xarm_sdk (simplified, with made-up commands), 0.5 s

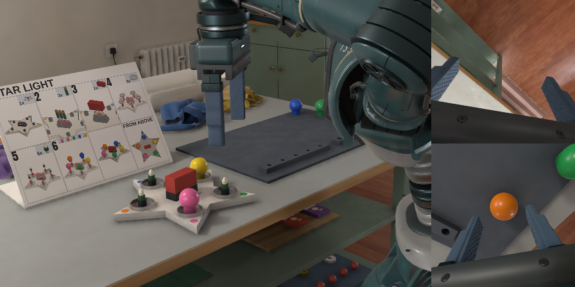R 184 -739 89, 1 0 -100, 24 -97 0, 58. L 269 318 329, 0 0 -100, 0 100 0, 110. Base. Camera 71 1070 562, 26 -91 -32, -96 -26 -5
right.set_servo_cartesian([184.1, -739.2, 89.0, -179.9, -0.4, 13.8])
right.set_gripper_position(449)
left.set_servo_cartesian([268.5, 318.2, 328.8, -180.0, 0.0, 180.0])
left.set_gripper_position(850)
base.move(0.0, 0.0, 0.0)

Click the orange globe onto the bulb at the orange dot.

right.set_servo_cartesian([182.5, -743.1, 82.1, -179.9, -0.1, 13.9])
left.set_servo_cartesian([268.5, 318.3, 329.0, -180.0, 0.0, 180.0])
base.move(-0.1, 0.0, 0.0)
